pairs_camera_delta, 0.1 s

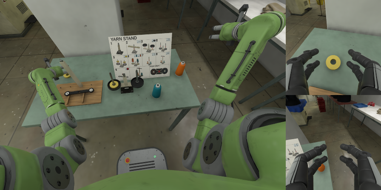R 394 -318 567, 8 -44 90, 100 8 -5, 34, tips 19 -24 146, 18 26 146, -18 25 147, -18 -25 147. L -595 -185 802, -24 -36 90, 96 -25 15, 76, tips 19 46 146, 18 -46 146, -18 -46 147, -18 46 147. Base. Camera 662, 0 -53 -85

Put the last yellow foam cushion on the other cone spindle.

R: position x=+0 y=+0 z=+0 grip=+1 thumb thumb_x=+0 thumb_y=+0 thumb_z=+0 index index_x=+0 index_y=+0 index_z=+0 middle middle_x=+0 middle_y=+0 middle_z=+0 | L: position x=-1 y=+3 z=+20 grip=+1 thumb thumb_x=+0 thumb_y=+0 thumb_z=+0 index index_x=+0 index_y=+0 index_z=+0 middle middle_x=+0 middle_y=+0 middle_z=+0 ring ring_x=+0 ring_y=-1 ring_z=+0 | base forward=+0 left=+0 turn_left=+0.0
